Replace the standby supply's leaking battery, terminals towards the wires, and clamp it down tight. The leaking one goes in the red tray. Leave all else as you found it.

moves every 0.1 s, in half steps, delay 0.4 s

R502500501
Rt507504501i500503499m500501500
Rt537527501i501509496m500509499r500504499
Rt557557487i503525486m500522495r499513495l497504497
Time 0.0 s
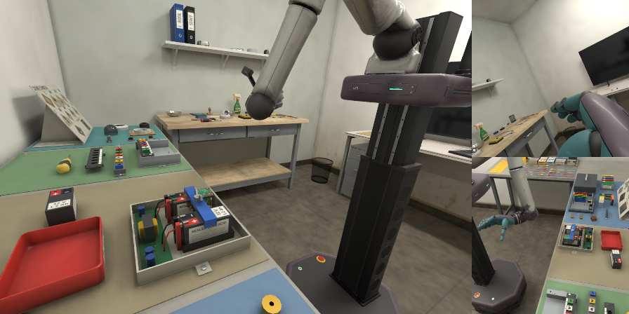C518 R526509458473525593583457536096t515488623i521606624m504606625r487607622l472604602e550429393

Rt549581466i505530479m500538483r497528485l494509493
Rt509585453i504527478m500534480r496530480l490516486
Rt485559465i503515485m501521484l491516485
Rt480529482i501505495m501508492r498509492l495507493
Rt489509496i499500500m500501499l498502497
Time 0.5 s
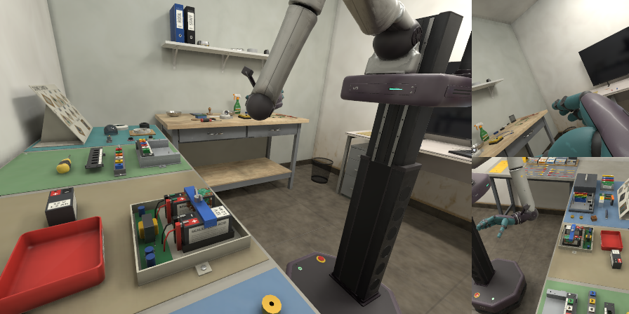C518 R526509458473525593583456536088t554514623i522616620m504617624r487612620l471605602e550430392

Rt495494506i493477517m499479514r500489509l499499501
Rt492479512i491443526m499426519r502449521l502477512
Rt483465510i493423518m501400484r505410499l510438506
Rt471457500i498441504m503423455r506417459l515426476
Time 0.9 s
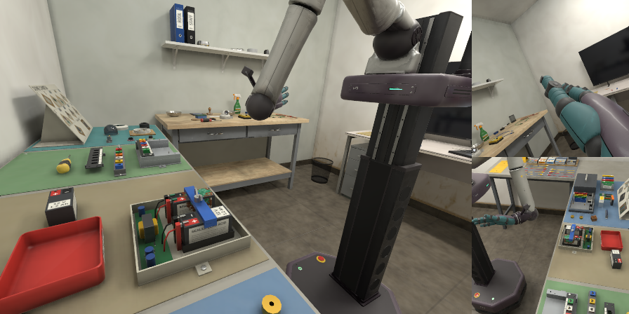C518 R526509458473525593583457536030t561600576i526639602m505652603r483643600l462619591e550430392

Rt473465493i500470497m502468456r506455447l511451456
Rt482478495i500492498l507484468
Rt491490498i500497499m500499494l503499488
Rt496498498i501496499l501500495
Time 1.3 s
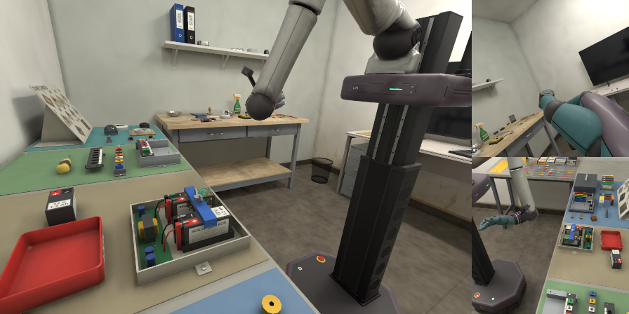C518 R526509458473525593583456536000t545575588i516569629m505558608r486565612l469570603e550430392

Rt498498499i500497499
R502500501498500504500t499499498i500498499
R504504500496498509500
R506510496492498518500
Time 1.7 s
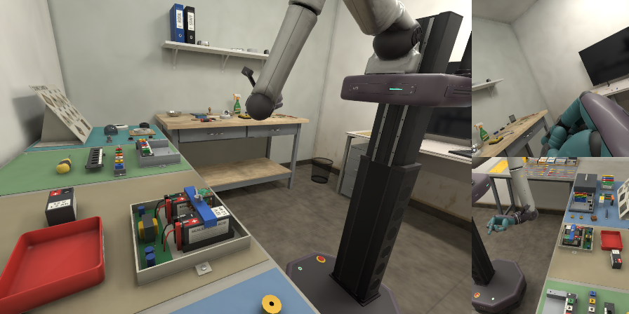C518 R526509458473525593583456536000t523546583i517551626m506543575r490541567l477538563e550430392

R508516492489496526500
R510520487486498533500e512490486
R511526483483498541500
R514530478480500548500
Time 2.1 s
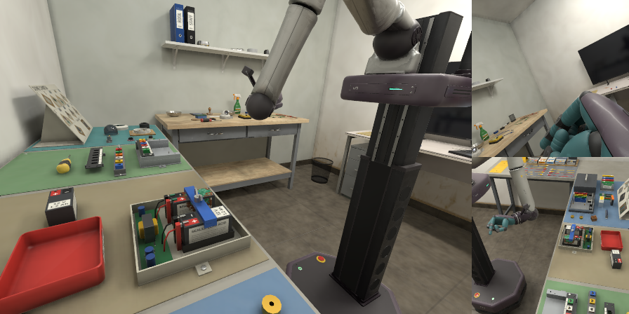C518 R526509457472525593584459536000t521544581i517548624m506543575r490541566l478538560e550429392

R518534473477502555500
R520540467474506563500e526476480
R523544460471510570500e529474477
R524546452469516576500e532472474
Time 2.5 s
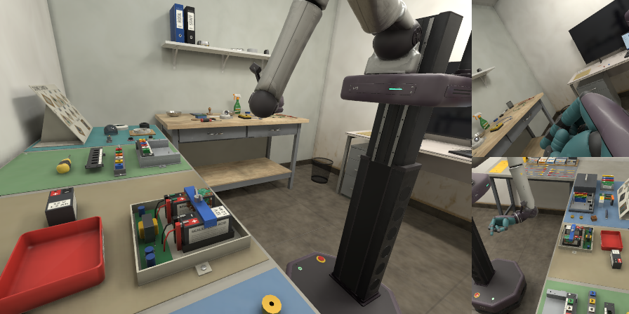C518 R528513455465526590589481540000t521544580i517548624m506543575r490541566l478538560e553426390

R528548444465522579500
R529550436460528581500
R533554427457536584500
R532554418454544585500
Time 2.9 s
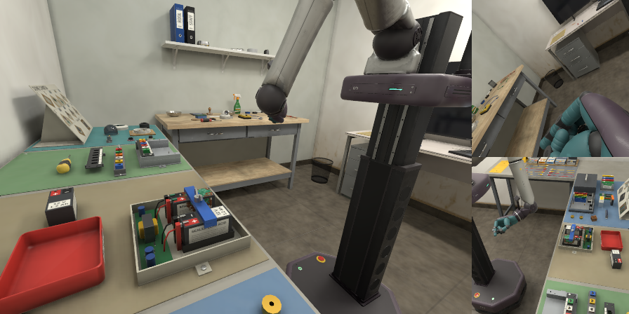C518 R531520448458525588590522537000t521544580i517548624m506543575r490541566l478538560e557422386

R533552410449552585500
R533548401447558582500
R530544391443566580500
R529538384439572574500e548462490
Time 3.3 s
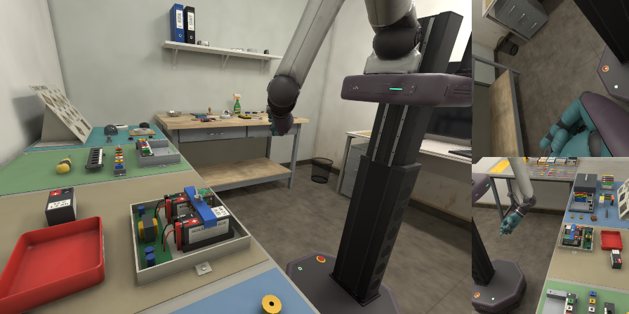C518 R536529437462525589572569511000t521544580i517548624m506543575r490541566l478538560e564416383

R525530378435576568500e545462495
R521520372431580562500e546462500
R517510371429582555500e546464498
R514500367426584547500e546466500
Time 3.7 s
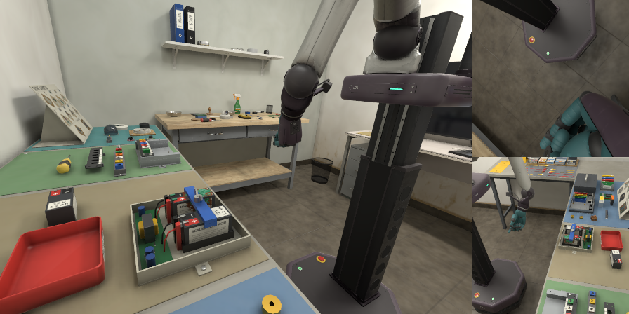C518 R541537421476536590534590473000t521544580i517548624m506543575r490541566l478538560e570411380

R515492370423580539500
R518488380422572532500
R520488400427558524500e511484511
R519488423435546521500e495492511
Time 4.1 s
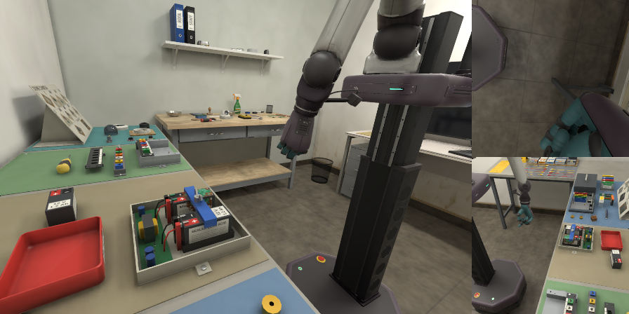C518 R546543396499568573471570434000t521544580i517548624m506543575r490541566l478538560e581403378

R515484443443536517500e488496512
R509478458449534518500e486498514
R503472471456530518500e486498512
R501470481462530519500e488498512
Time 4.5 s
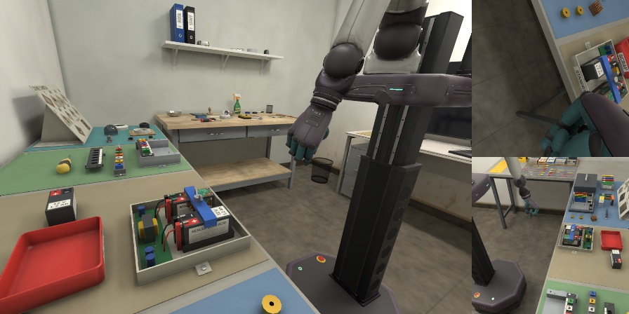C518 R549542376507592539436534432000t521544580i517548624m506543575r490541566l478538560e584400379

R498468488467526517500e489500511
R498468495472524516500e492500510
R496470500477520514500
R496474505482516512500
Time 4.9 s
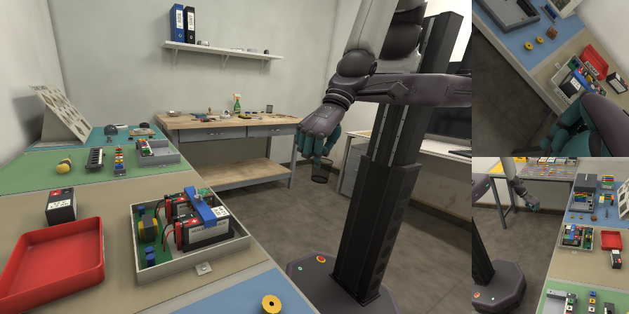C518 R550539365500600505418503442000t521544580i517548624m506543575r490541566l478538560e582399382

R496478505485514509500
R498484506488510508500e494500504
R500488504e492502503
R500494504e495502502
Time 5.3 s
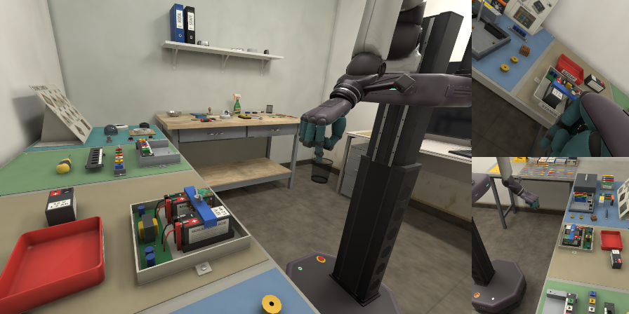C518 R549534363490599489412486455000t521544580i517548624m506543575r490541566l478538560e581399383

Re498500499
hold
hold
hold
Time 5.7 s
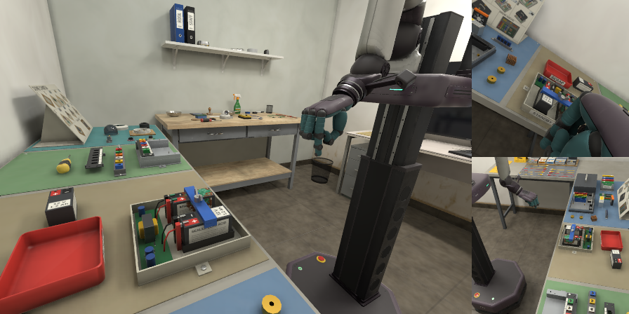C518 R549531363485598484410480461000t521544580i517548624m506543575r490541566l478538560e581399384

hold
R502498505
hold
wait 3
B505498500
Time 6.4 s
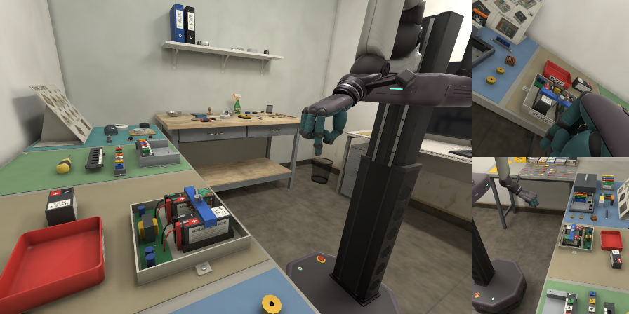C518 R549531363485598484410480461000t521544580i517548624m506543575r490541566l478538560e581399384

B515495500
B529490500
B542485500
B551481500
B557479499
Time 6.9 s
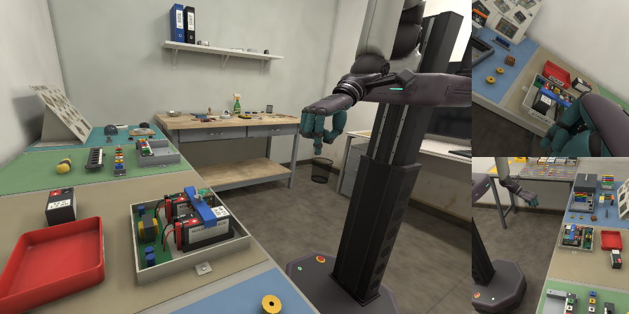C518 R547530363485597483410479461000t521544580i517548624m506543575r490541566l478538560e578399383

B560478499
B561479499
B558480500
B551482500
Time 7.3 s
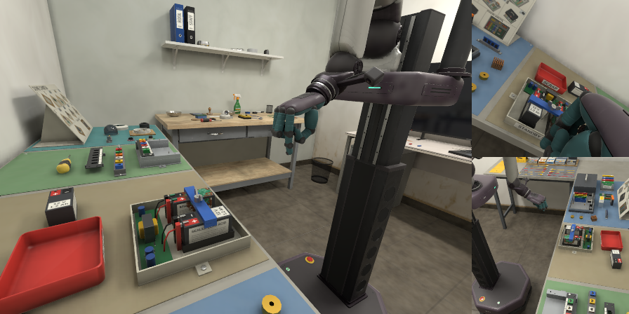C518 R529531361485597484410480462000t521544580i517548624m506543575r490541566l478538560e564399382

B542485500
B531489500
B518494500
hold
